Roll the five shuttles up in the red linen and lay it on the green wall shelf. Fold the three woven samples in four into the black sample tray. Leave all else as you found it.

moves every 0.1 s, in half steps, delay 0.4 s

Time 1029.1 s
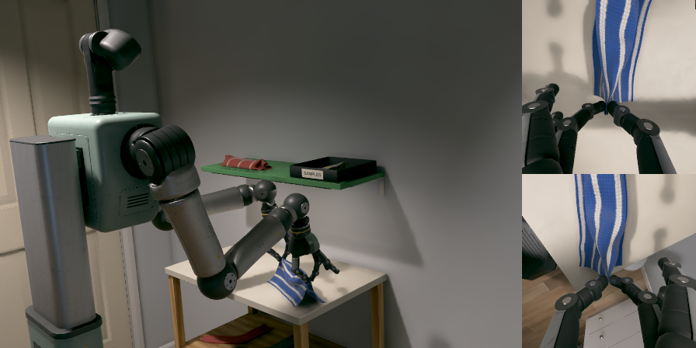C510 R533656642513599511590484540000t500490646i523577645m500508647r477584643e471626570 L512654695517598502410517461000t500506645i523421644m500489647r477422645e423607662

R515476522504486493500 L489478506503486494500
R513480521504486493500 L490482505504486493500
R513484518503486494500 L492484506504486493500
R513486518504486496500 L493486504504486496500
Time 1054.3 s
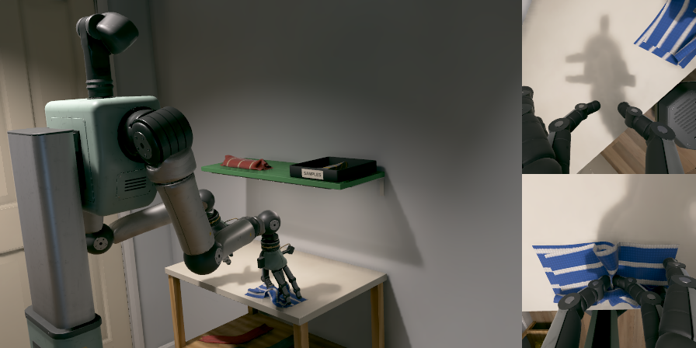C510 R505675660501600505570503428000t500494645i523582644m500512647r477579644e461614583 L467656701528592526484531406025t500522645i523398629m500480646r477399631e371619654

hold
R500496497
R500488497
R501480499
R503470500503498500500
R503464500503498497500r500499500
R506462500503496497500
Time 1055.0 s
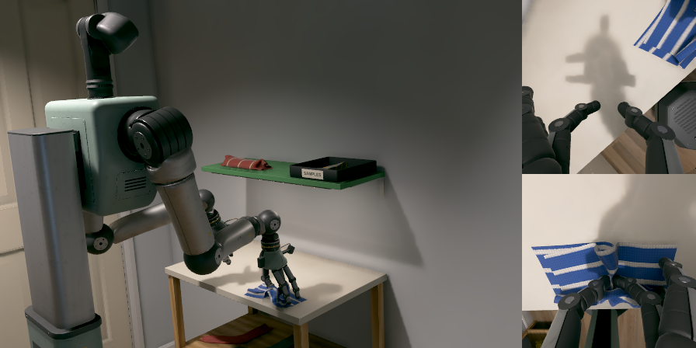C510 R505674660501600505570503428000t500494645i523578645m500512647r477579645e462614582 L467656701528592526484531406025t500522645i523398629m500480646r477399631e371619654

R508462500503494497500
R510462501503492497500
R511462502503492497500
R514460502503492497500
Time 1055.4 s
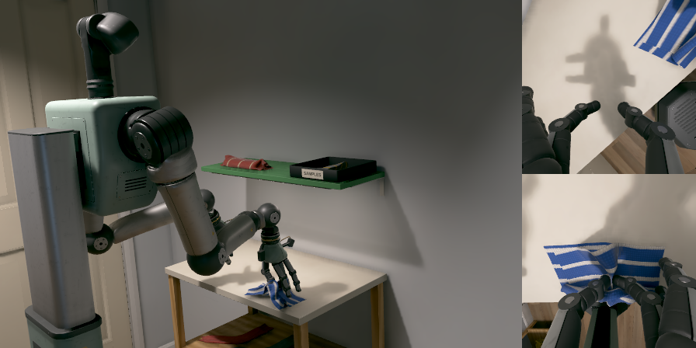C510 R506667661502600507571503430000t500494645i523578645m500512647r477577645e464614581 L467655701528592526484531406025t500522645i523398629m500480646r477399631e371619653

R514464502501492496500
R514466502503492494500
R514470502503490497500
R514472502501486496500
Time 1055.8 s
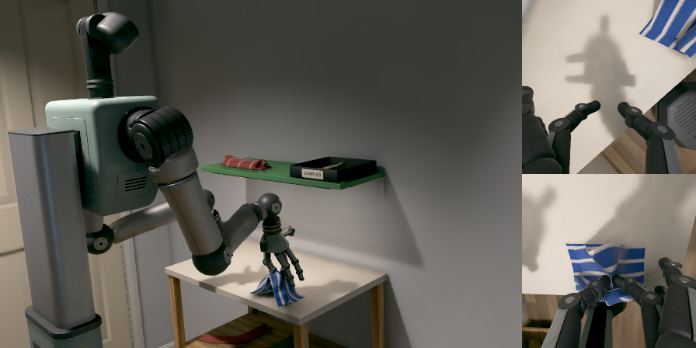C510 R509659661504600509575503434000t500494645i523578645m500512647r477577645e468614580 L467656701528592526484531406025t500522645i523398629m500480646r477399631e371619653

R514476502501484496500
R514478502501484496500
R514478502501484496500
R514480502500484494500
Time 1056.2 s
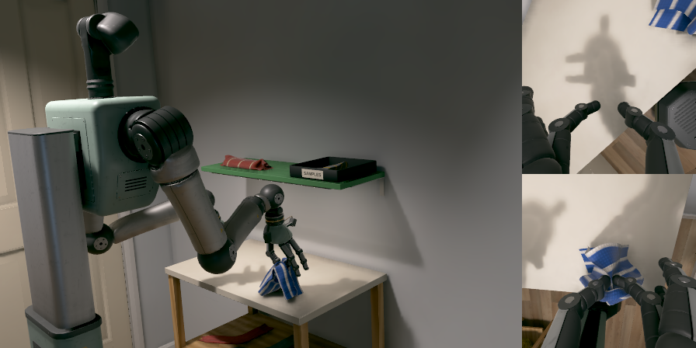C510 R512653663507599511581501441000t500494645i523578645m500512647r477577645e471613580 L467656701528592526484531406025t500522645i523398629m500480646r477399631e371619653

R513484504501484496500
R510488504500486497500
R507492501500492497500
R506494500501494499500
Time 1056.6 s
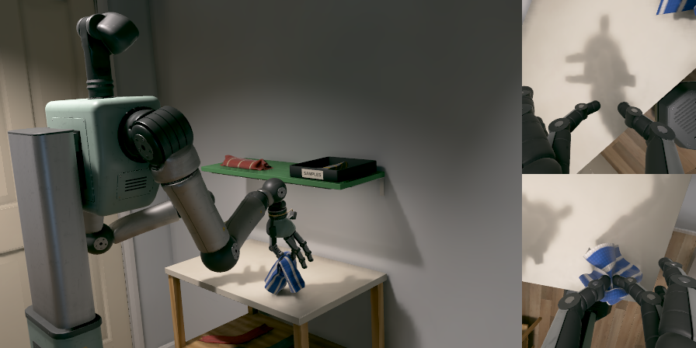C510 R516648663509599512587498451000t500494645i523578645m500512647r477577645e473612581 L467656701528592526484531406025t500522645i523398629m500480646r477399631e371619653

hold
hold
hold
hold
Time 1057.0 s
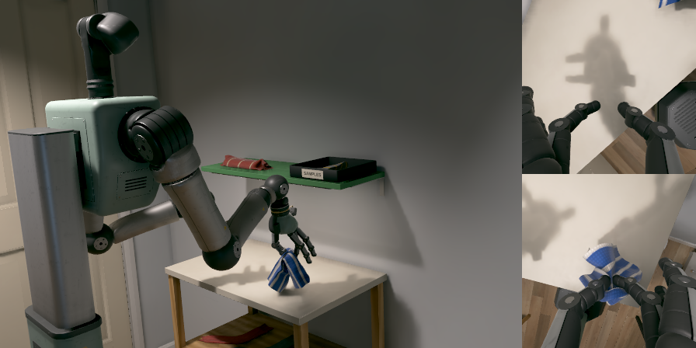C510 R518647664509599513591497458000t500494645i523578645m500512647r477577645e473611582 L467656701528592526484531406025t500522645i523398629m500480646r477399631e371619653

hold
hold
hold
hold
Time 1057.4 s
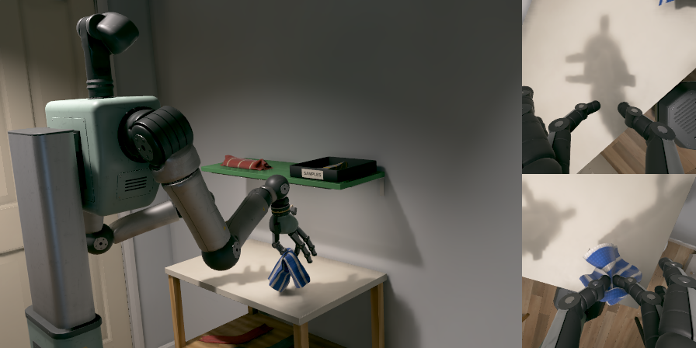C510 R518647664509599514591497459000t500494645i523578645m500512647r477577645e473612582 L467656701528592526484531406025t500522645i523398629m500480646r477399631e371619653

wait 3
R501496499500496497500
R504494498498490496500
R507490501498484496500
R509490503500478494500
R509490503500476492500
R508490500500474492500
R511488500498474493500
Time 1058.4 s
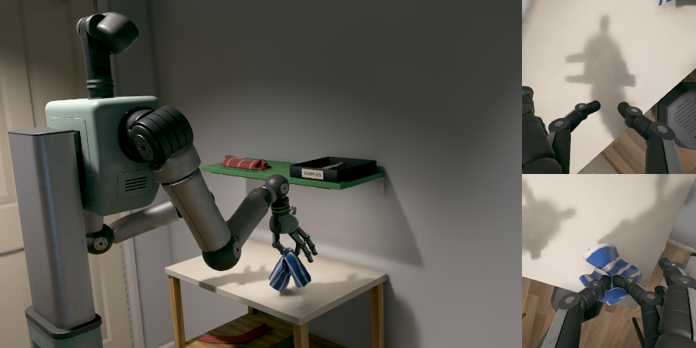C510 R519646664511599513593495463000t500494645i523578645m500512647r477577645e474611582 L467656701528592526484531406025t500522645i523398629m500480646r477399631e371619653

R510488501498474493500
R509490503500474492500
R507492501500474492500
R508492500498474493500
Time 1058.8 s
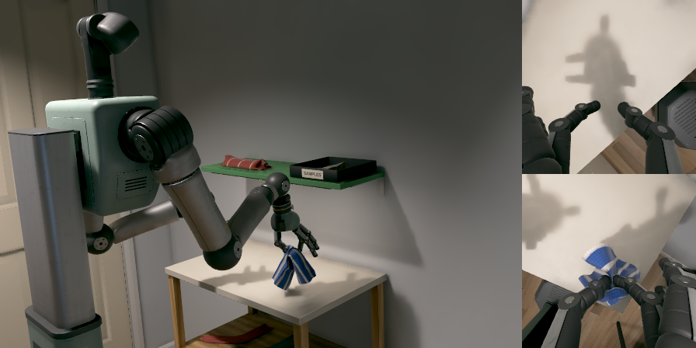C510 R521644665513598515598490481000t500494645i523578645m500512647r477577645e474611581 L467656701528592526484531406025t500522645i523398629m500480646r477399631e371619653

R508492500498472493500
R507494501498472490500
R507494501498474490500
R506496500497476492500
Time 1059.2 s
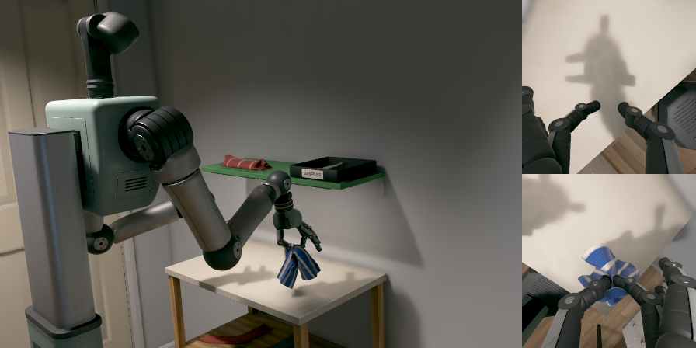C510 R524642666516597517599484501000t500495645i523578645m500512647r477577645e474611581 L467656701528592526484531406025t500522645i523398629m500480646r477399631e371619653

R506496500495476490500
R506496500497474489500
R504494501498474490500
R503496500497474492500
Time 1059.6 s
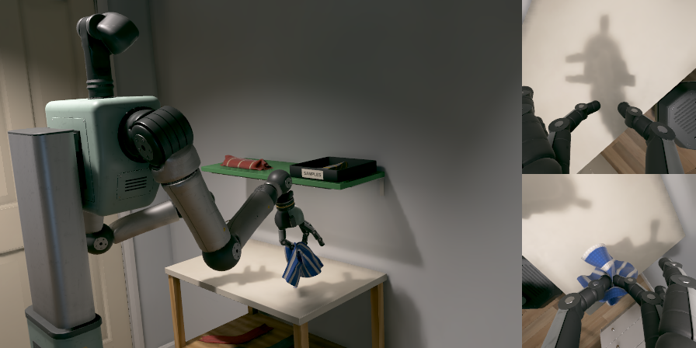C510 R526641666518596519595478522000t500495645i523578645m500512647r477577645e474612581 L467656701528592526484531406025t500522645i523398629m500480646r477399631e371619653

R503496500495474490500
R504496501495474490500
R504496501497474492500
R503498500498478493500
